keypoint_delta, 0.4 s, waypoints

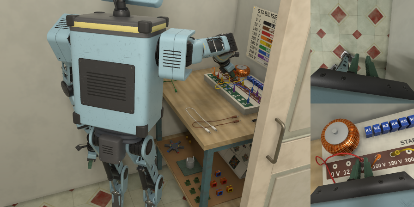R 473 802 1639, 54 82 18, 33 -1 -94, 11. L -409 1208 1301, -25 97 -7, -14 4 99, 20. Base. Camera 1682, -1 52 86, 100 2 0

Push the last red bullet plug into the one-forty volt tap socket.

R501501500492502518505502482 L500500501 B500500500
